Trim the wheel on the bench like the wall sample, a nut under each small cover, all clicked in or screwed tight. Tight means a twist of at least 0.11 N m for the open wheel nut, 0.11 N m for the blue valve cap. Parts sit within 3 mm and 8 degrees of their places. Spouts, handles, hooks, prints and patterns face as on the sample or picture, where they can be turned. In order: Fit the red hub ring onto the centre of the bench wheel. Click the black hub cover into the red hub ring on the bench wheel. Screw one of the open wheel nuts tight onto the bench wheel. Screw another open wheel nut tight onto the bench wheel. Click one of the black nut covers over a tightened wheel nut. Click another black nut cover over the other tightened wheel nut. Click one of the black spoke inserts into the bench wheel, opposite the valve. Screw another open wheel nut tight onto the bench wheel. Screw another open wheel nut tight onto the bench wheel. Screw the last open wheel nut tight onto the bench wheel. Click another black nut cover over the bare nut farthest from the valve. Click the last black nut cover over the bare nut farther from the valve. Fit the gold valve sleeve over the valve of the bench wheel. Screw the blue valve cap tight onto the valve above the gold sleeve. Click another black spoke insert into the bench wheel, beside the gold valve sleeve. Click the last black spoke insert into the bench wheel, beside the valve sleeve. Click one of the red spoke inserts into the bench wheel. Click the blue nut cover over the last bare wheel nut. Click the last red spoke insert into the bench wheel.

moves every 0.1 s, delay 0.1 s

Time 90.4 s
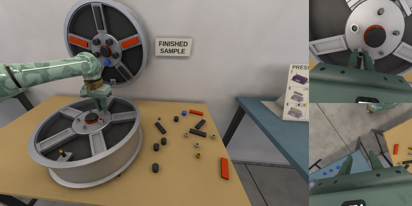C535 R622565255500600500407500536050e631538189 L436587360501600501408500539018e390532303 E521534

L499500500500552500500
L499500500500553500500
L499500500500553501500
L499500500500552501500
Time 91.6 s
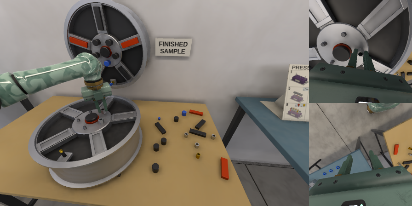C535 R622565255500600500407500536050e631538189 L436588360500600501595499532018e390540304 E521534

L499499500501552500500
L499499500500553500500
L499499500500553500500e500503500
L499499500501552500500
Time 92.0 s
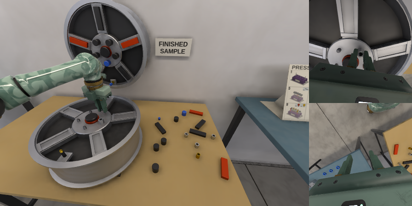C535 R622565255500600500407500536050e631538189 L436588360501600500588500453018e390542304 E521534

L499499500500552501500
L499499500500549500510
L499499500501530500500
L500499500501510500500
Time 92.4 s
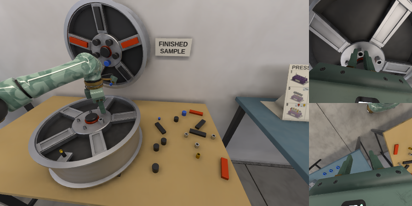C535 R622565255500600500407500536050e631538189 L436588361501600501535500406028e390545304 E521534

hold
hold
hold
hold
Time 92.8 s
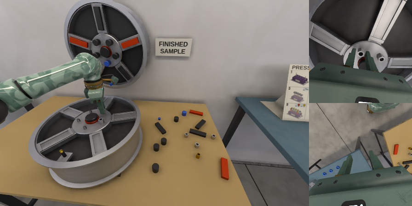C535 R622565255500600500407500536050e631538189 L436588361501600501531501405028e390545304 E521534

L500500500500478500500
L500500500500455500500
L500499499500448500500
L499499499500448500500e498491498
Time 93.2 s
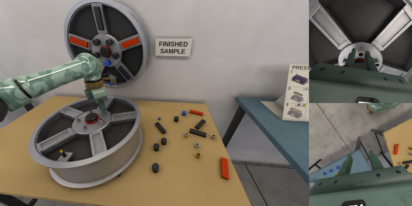C535 R622565255500600500407500536050e631538189 L436588361500600501575501434028e390543305 E521534

L499499500500448500500
L500499500500448499500
L500500499500448499500
L500500499500447500500
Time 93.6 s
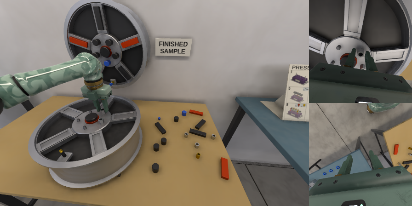C535 R622565255500600500407500536050e631538189 L436587361501600501600499508028e390540304 E521534

L500500499500447500500
L500499500500448500500
L500499500500448500500
L500499499500447500500e500490499
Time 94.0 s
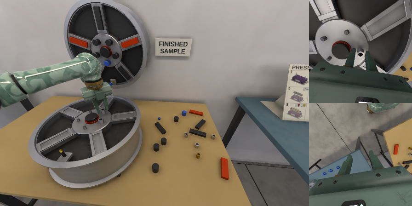C535 R622565255500600500407500536050e631538189 L436587361500600501563499578028e390538304 E521534

L500500499500448500500
L500499500500448500500
L500500500500447500500
L500500499500448500500
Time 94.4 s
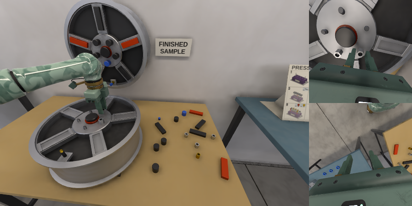C535 R622565255500600500407500536050e631538189 L436588361500600501487499599028e390535304 E521534

L500499499500448500500
L500499499500448499500
L500499500500447499500
L499500500500447500500e500491500
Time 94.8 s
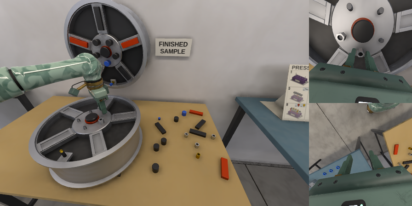C535 R622565255500600500407500536050e631538189 L436588361501600501420500559028e390534304 E521534

L500500500500448500500
L500499500500448500500
L500499499500448500500
L499499499500448500500
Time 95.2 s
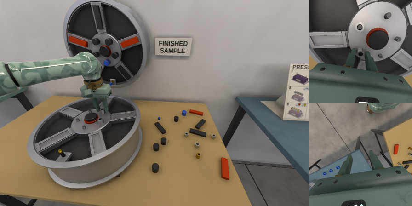C535 R622564254500600500407500536050e631538189 L436587360500600501401501483028e390529303 E521534

L500499499500447500500
L500499500500451500500
L500500500500470500500
hold
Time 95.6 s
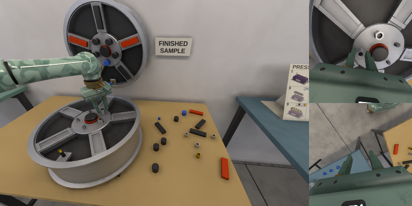C535 R622564254500600500407500536050e631538189 L436587360500600501433501426028e391527303 E521534

hold
L500499499500500500472
hold
hold
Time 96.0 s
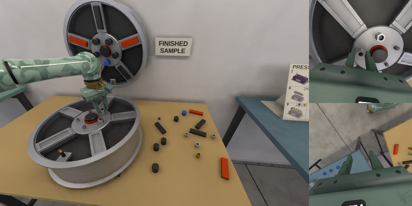C535 R622564254500600500407500536050e631538189 L436587360500600501434500425018e391527303 E521534

hold
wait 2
L500500500501523500500e499499499
L500500500500545500500
L500500500500552500500
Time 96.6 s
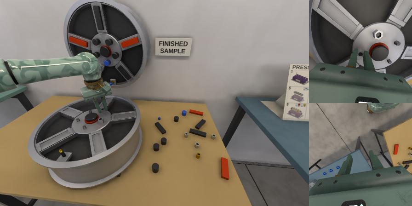C535 R622565255500600500407500536050e631538189 L436587361500600501412500452018e391528303 E521534

L500500500500552500500
L500500500500552500500
L499500500500552500500
L499500500500553500500
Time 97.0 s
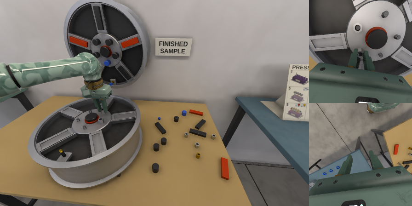C535 R622565255500600500407500536050e631538189 L436587360500600501404500530018e390532303 E521534

L499500500500553500500
L500500500500552500500
L500500500500552500500e500504501
L499500500500553500500
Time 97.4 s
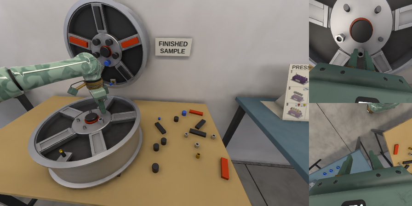C535 R622564255500600500407500536050e631538189 L436587360501600501455500589018e390534304 E521534

L499500500500553501500
L499500500500552501500
L499500500500552500500
L499500500500552500500e500502500
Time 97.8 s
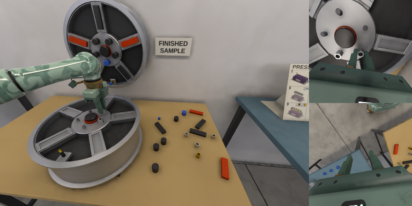C535 R622564254500600500407500536050e631538189 L436587360501600501533499594018e389537304 E521534

L499500500500552501500
L499500500500553501500
L499500500500553500500
L499500500500552500500
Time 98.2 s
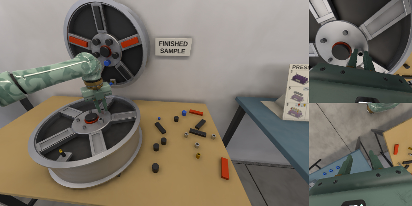C535 R622565255500600500407500536050e631538189 L436587360501600500591499541018e389539304 E521534

L499499500501552501500
L499499500501553501500
L499499500500553500500
L499499500500552500500e500502500
